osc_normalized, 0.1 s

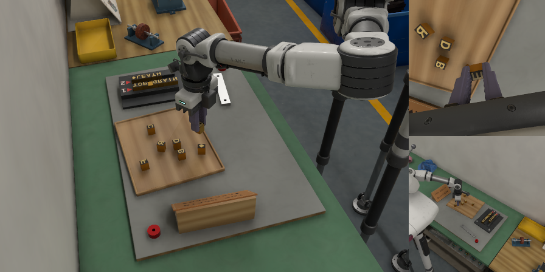R 651 24 88, 0 0 -100, -77 -64 0, 18. Base. Camera 822 780 772, -17 -71 -68, -96 26 -3

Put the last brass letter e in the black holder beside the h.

[0.014, -0.160, -0.002, -0.001, 0.002, -0.300, 1.00, 0.000, 0.000, 0.000]
